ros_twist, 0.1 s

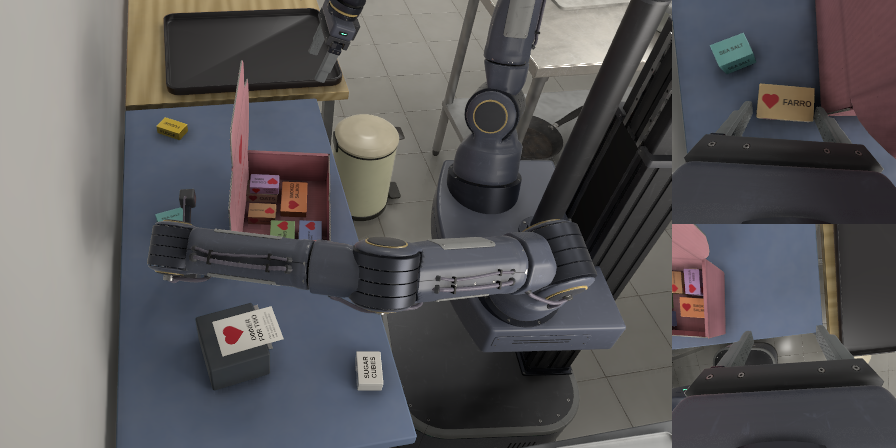R 428 -319 173, 34 3 -94, 9 -100 0, 91. L 651 86 23, -8 -58 -81, -99 14 0, 90. Base. Camera 523 818 926, -10 -66 -74, -99 7 7

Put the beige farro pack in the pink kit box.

right_twist: {linear: {x: 0.000, y: 0.000, z: 0.000}, angular: {x: 0.00, y: 0.00, z: 0.00}}
right_gripper: {position: 0.091}
left_twist: {linear: {x: 0.000, y: 0.000, z: 0.000}, angular: {x: 0.00, y: 0.00, z: 0.00}}
left_gripper: {position: 0.090}
cmd_vel: {linear: {x: 0.000, y: 0.000}, angular: {z: 0.00}}
